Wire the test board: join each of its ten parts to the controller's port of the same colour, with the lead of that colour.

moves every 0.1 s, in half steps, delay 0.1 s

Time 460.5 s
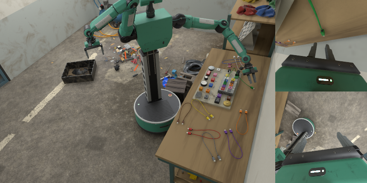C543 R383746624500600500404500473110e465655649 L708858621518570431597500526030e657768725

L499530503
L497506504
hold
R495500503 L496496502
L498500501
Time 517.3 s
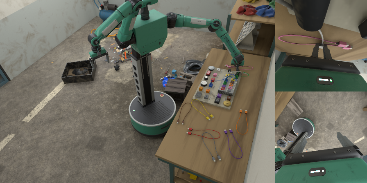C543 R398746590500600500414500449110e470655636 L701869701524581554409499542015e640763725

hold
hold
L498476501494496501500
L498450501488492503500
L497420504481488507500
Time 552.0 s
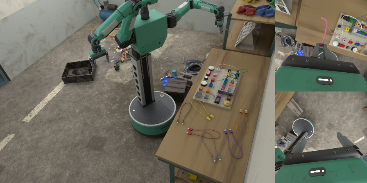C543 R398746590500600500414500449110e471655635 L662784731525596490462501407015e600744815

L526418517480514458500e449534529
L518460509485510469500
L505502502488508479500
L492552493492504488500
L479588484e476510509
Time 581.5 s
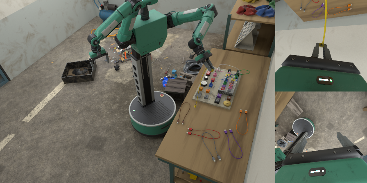C543 R398747590500600500414500448110e470655636 L595755556546566440580500561015e611703672

L571468570515446517500e500480513
L578464580515440522500e503482516
L583462585514436524500e507488519
L582464587512434525500e511494519
L584466588508434527500e516498524
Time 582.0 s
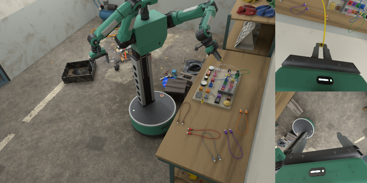C543 R398747590500600500414500448110e470655636 L614746574554580475541500591015e613698677

L582468589504434527500e521500530
L582472589502434528500e524506533
L581476590500436527500e528510535
L581482590495436527500e533514542
L580486588491434527500e534516548
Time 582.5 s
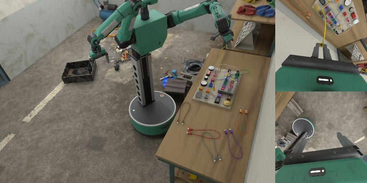C543 R398747590500600500414500448110e470655636 L636739597537593507482499598015e619698686

L577488587488434526500e535518554
L575492588486436522500e536520561
L575492588484436521500e536520567
L574492586480436518500e534522572
L574492586476436516500e532522580
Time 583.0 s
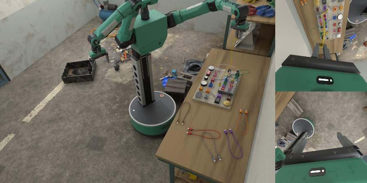C543 R398746590500600500414500449110e470655636 L657737620509599510429500571015e630703704

L572494585476436514500e528524582
L571494584475436512500e523526586
L571494584475436508500e518528589
L572496581473436504500e513528591
L571496579471436500500
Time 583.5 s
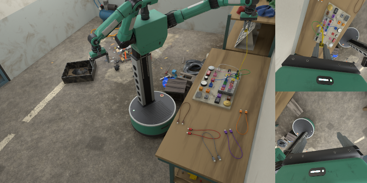C543 R398746590500600500414500449110e470655636 L677736642497599488402500518015e637709728

L569496580472436498500
L569498580472436493500
L571500579473434491500
L573500578476434487500
L574498576477436484500e491532564
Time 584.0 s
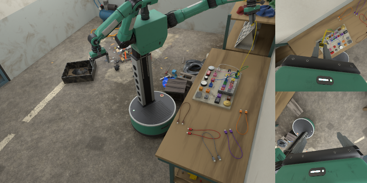C543 R398746590500600500414500448110e470655636 L697736663515593466409500460015e638719752

L571498575478438482500e490528558
L563498567482444482500
L551502555488452484500
L536524538492464488500
L521550525494476492500
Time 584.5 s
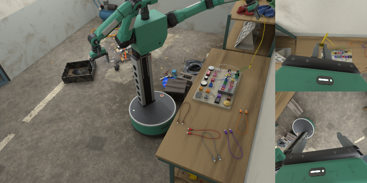C543 R398746590500600500414500449110e470655635 L716736681547582467442501419015e636727766

L505580511497488495500
L492604502
L485618496
L481622493
L480624490
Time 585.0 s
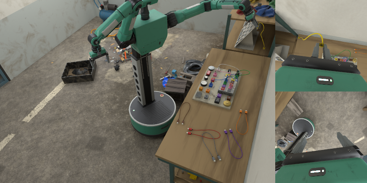C543 R398746590500600500414500448110e470655635 L718759684554579471452501412015e634736774

L473622484
L459612471
L443600454
L423576437e511490472
Re503502501 L412558427e517484461
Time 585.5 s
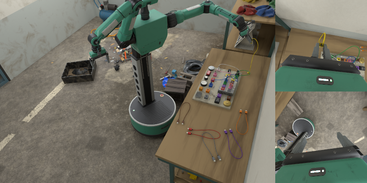C543 R398746590500600500414500449110e470655635 L709791678554579471451501413015e634741775

L407544422e519480451
L405540421e522492443
L404538420
L407546420
L414558426
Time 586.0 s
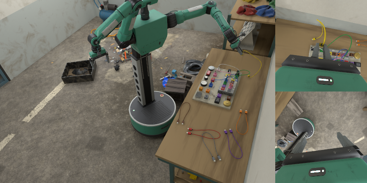C543 R398746590500600500414500448110e470655636 L685805657554579471451501413015e638738762

L423574437
L444596456e514518422
L466610474e509522427
L484612490
L495600498
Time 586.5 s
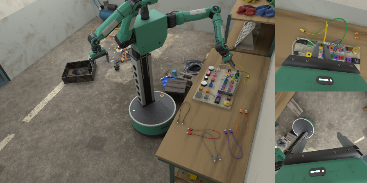C543 R398746590500600500414500448110e470655636 L669827643554579471451501413015e642740742

L496578502
L496554502
L496528502
hold
hold
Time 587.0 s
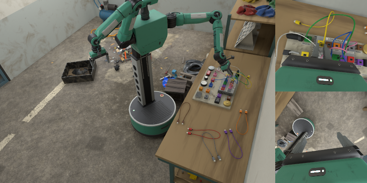C543 R398746590500600500414500448110e470655636 L668846642554579470451501413015e643748735

hold
hold
hold
L496496497
hold
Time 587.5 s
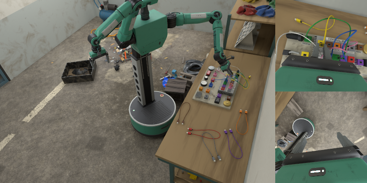C543 R398746590500600500414500449110e470655636 L668847642554579470451501413015e643748735

hold
L498498501
hold
L501500497
L508506480e500502467
L517512465e499504452
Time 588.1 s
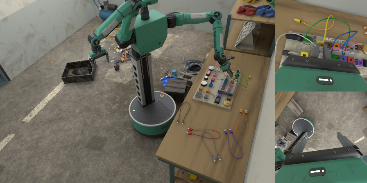C543 R398746590500600500414500448110e470655636 L668847641554579470451501413015e643748734

L513516472
L504518489
L500510509
L501502520
L501498530
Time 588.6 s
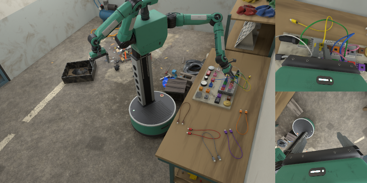C543 R398746590500600500414500448110e470655636 L671851638554579470451501413015e642750728

L502498532
L501500521
hold
L495498489
L494496478
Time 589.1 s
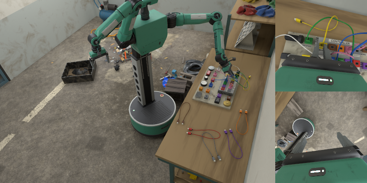C543 R398746590500600500414500449110e470655636 L672851643554579470451501413015e643750733

L494496483
L496500495
L496506502
L497512504
L498510501
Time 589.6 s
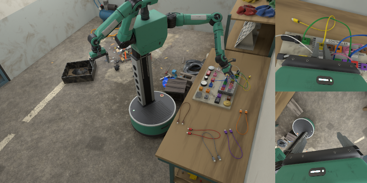C543 R398746590500600500414500448110e470655636 L671852640554579470451501413015e642751730

hold
hold
hold
L498512501e499502489
L498518501e499504485
L498522501
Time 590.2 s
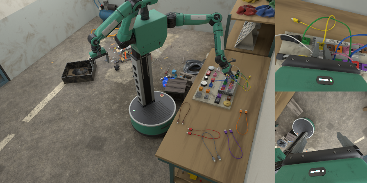C543 R398746590500600500414500448110e471655636 L671853640554578470451501413015e642751729

L499526503
L499522503
hold
hold
hold
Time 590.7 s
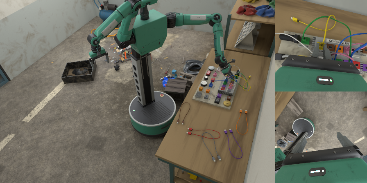C543 R398747590500600500414500448110e471655636 L671854640555578470451501413015e642752728

L498510501
L498500501502500504510
L498498501501500502509
hold
L495492504
L494490505
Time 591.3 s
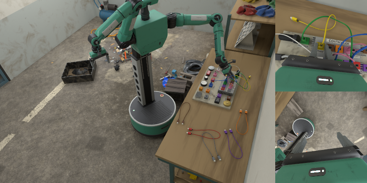C543 R399746590500600500414500449110e471655636 L671855640554579470451501413024e642752729

L487482506
L482472509
L477448511e502472523
L476422514501500502500
L480394509504500509500
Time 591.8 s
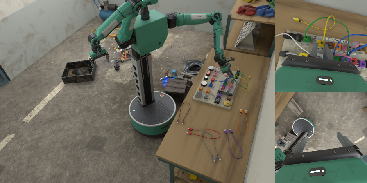C543 R399746590500600500414500448110e471655636 L668848642554579470451500413024e643749733

L486378509510500515500
L493368503513500523500e496442529
L496368500516500528500
L497366499517498532500
L496364500517500532500
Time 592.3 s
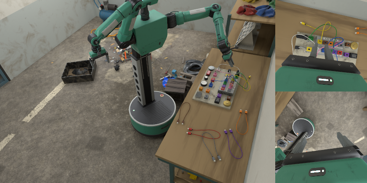C543 R398746590500600500414500449110e471656636 L666817643541588477451500413024e642736743

L496364500517500532500e497454479
L496372500516500530500e497454470
L496416500510500517500
L496470500505500506500
L498498501
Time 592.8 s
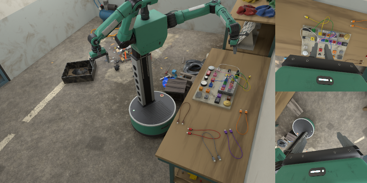C543 R398746590500600500414500449110e470655636 L666786643518598490451500413024e641726741

hold
hold
hold
B499502495
B498509482
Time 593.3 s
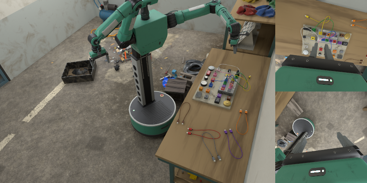C543 R398746590500600500414500448110e470655636 L666786643517598491452501413024e641725740

B496517464
B495525448
B494529440
B494530439
B494526445
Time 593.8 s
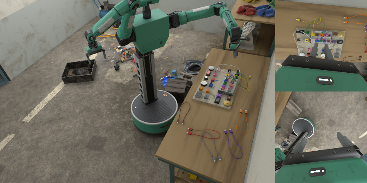C543 R388746609500600500408500461110e467655645 L661786624516598489440501420024e650725724

B495519459
B497510477
hold
hold
hold
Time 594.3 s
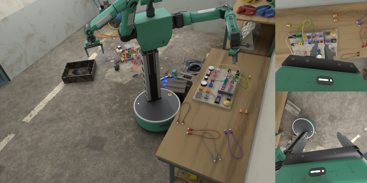C543 R383746628500600500404500473110e464655653 L655786608514598487430501428024e656725708

hold
hold
hold
hold
hold
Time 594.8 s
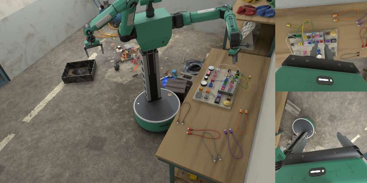C543 R383746627500600500404500473110e464655653 L655786608514598487430501428024e656725709

hold
R496504502 L496502502
R497516504e501518497 L499514503e500518496
R497534504e501536497 L499530503e500534496
R498548501e500548496 L498546501e500544496
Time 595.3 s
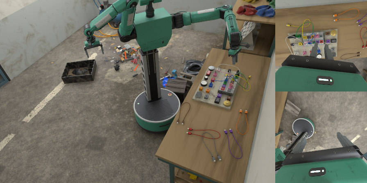C543 R382748627500600500404500473110e464656653 L654787608514598487430501428024e656727709

R498552501e499548494 L496550500e499546494
R496548502e500546496 L496546502e500546496
R496544502e501544497 L497540504e498544496
R496542502e501544497 L497538504e498542496
R497542504e503544496 L496540502e500542496
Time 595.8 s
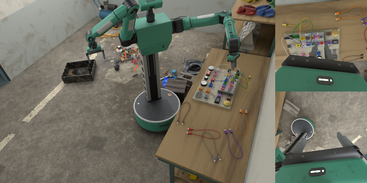C543 R383761627500600500404500473110e464668652 L654800608514598487430501428024e656739709

R496538502e503544496 L498536501e499540494
R498528501e505542502 L498524501e498536496
hold
L496498502
hold
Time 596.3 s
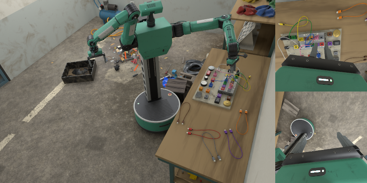C543 R383769627500600500404500473110e464678653 L654809608514598487430501428024e656748709

hold
hold
L535510532511524510500
L576520566524550517503
L601526587527562518500
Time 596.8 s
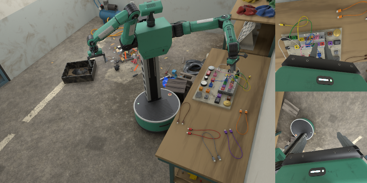C543 R382769627500600500404500473110e464677653 L657809610511599489426501433024e656749710

L604526588524564513500e505516524
L605528590524566508500e503510512
L603524586524566504500e502508504
L603526586525566501500e501512502
L605528585524564500503e501512497
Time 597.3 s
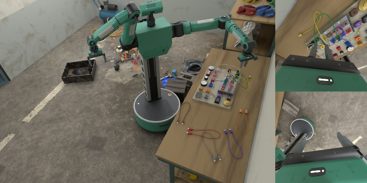C543 R383769627500600500404500473110e464677653 L685817633499599511401500485027e658753717

L605532585527564496500e500512496
L601540581529564491500e500510491
L583566567533558486500e499514479
L564590551537550480500e499532470
L537610527538536477500e496546444
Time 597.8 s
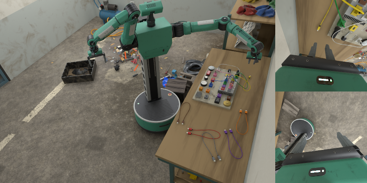C543 R383769627500600500404500473110e464678653 L711828654514593533409499541030e658757716

L515620508537524476500e491556429
L502614499531516476500e484564425
L496596497525512479500
L496574500519510484500
L495554498515506489500
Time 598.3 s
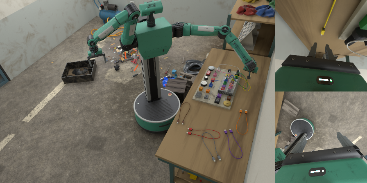C543 R383769627500600500404500473110e464677653 L717857658539575554419499559030e656771700

L496526500508504494500
hold
L499496503499500498500
hold
hold
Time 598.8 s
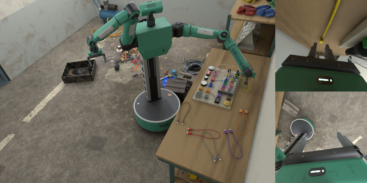C543 R383769627500600500404500473110e464677653 L717865657545569557422500562030e653776695

L496512495500504500500
L494524492500508500500
L496526495
L497518499
L498510501
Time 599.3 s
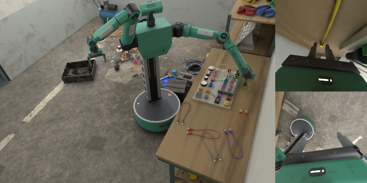C543 R383769627500600500404500473110e464677653 L716869656547569556424500565030e652778693

L496502502
L496502502498500501470
hold
hold
hold
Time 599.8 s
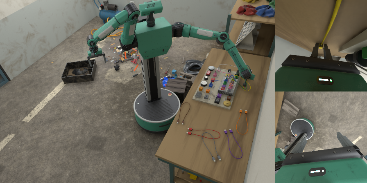C543 R382769627500600500404500473110e464677653 L716870656547569556424499565011e652779693

hold
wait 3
L500482500495498503500
L501456502490492507500
L500422504484486512500e518456538
L496396506480482514500e520444546
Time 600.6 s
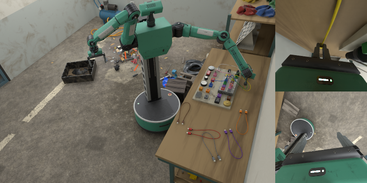C543 R383769627500600500404500473110e464677653 L716866656544572554422500563011e653777696

L495376504475478517500e518442556
L495368504473474517500e513452556
L494366505468468517500e511458555
L487372504468462516500e506462550
L476398505470450512500
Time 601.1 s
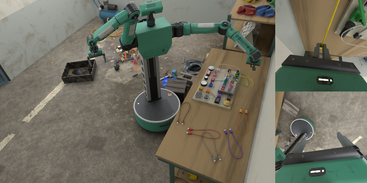C543 R383769627500600500404500473110e464677653 L716836657521588542410501544011e658763712

L463430506473440508500
L456464505478434504500
L452488507482432500500
L450498506484430499500
L449498504483430497500
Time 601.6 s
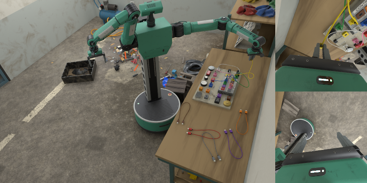C543 R383769627500600500404500473110e464678653 L707820658499597525400501492011e659760724

L449496504484432494500
L450496502485432492500
L450496502485430492500
L452498501486430489500
L452498501489430487500
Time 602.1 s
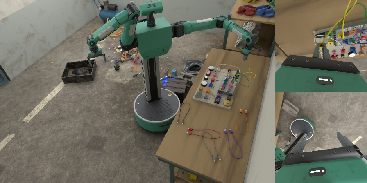C543 R383769627500600500404500473110e464678653 L694820658495600507425501434011e659763740

L452496501491432486500
L453496500493432486500
L455496499495430485500
R496500502 L455496499497430484500
L455496499499430483500
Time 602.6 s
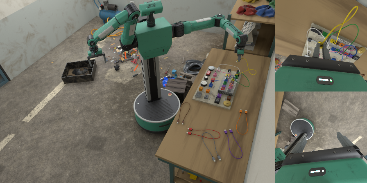C543 R383769627500600500404500473110e464678653 L682820658508600500479502402011e657765749

L455498499500432482500
L458498500503432483500
L458496500506430484500e508490465
Re501498497 L458498500508430485500e507484455
L461512501511434481500e506484444
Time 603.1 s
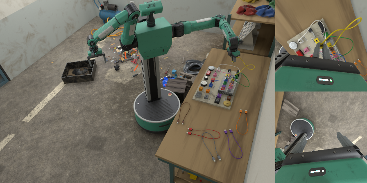C543 R383769627500600500404500473110e464677653 L671819658521597511541501409011e658764745

L467528500516436479500e507488432
L477566502527446474500e506492406
L486598502536458469500
L492606502537470471500
L496596502531480476500
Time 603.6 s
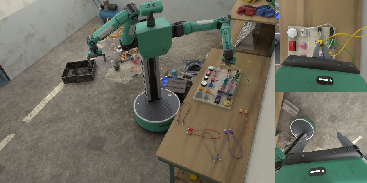C543 R382769627500600500404500473110e464678653 L665833658529586543581501441011e659762724

L499576503525488483500
L498554505519492489500
L497528504510496493500
hold
hold
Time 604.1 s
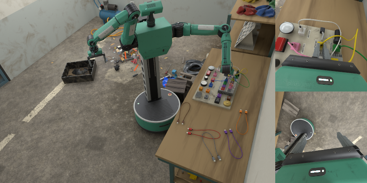C543 R383769627500600500404500473110e464677653 L664851658535569563587500452011e657768705

hold
hold
hold
hold
hold
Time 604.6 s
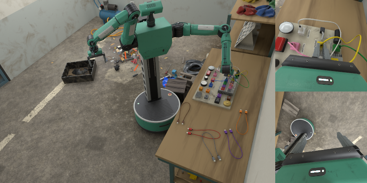C543 R383769627500600500404500473110e464677653 L664851658535569563587500451011e657768705

hold
hold
hold
hold
L495502522
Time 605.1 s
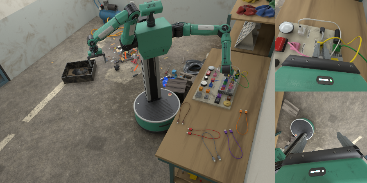C543 R383769627500600500404500473110e464677653 L664851658535569563587500451011e657768705

L492508539e506494526
L494516534
L496516511
L505512496
L512504488
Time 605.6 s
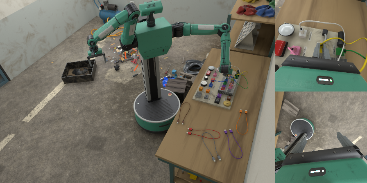C543 R383769628500600500404500473110e464678653 L664855664535569563587500451011e658768708

L519500484
L523498483
L515498489
hold
L488498508
